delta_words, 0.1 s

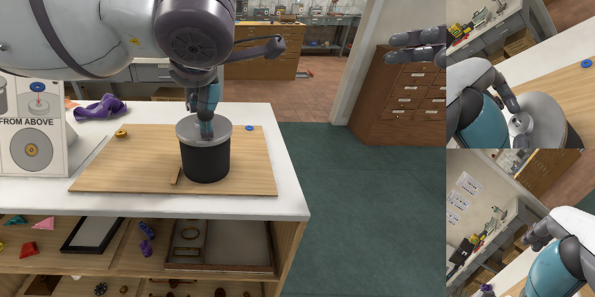R 246 54 282, -94 18 29, 32 10 94, 119, tips 21 -14 152, 30 130 154, 6 130 155. L -46 226 400, -4 100 8, 27 9 -96, 21, tips 24 -29 133, 26 -85 136, 9 -55 78. Camera 1254, 0 58 81, 100 0 0

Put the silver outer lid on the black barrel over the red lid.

R right 0 L right 0 tipaway 0 open 9t500507500i499493499m500501507
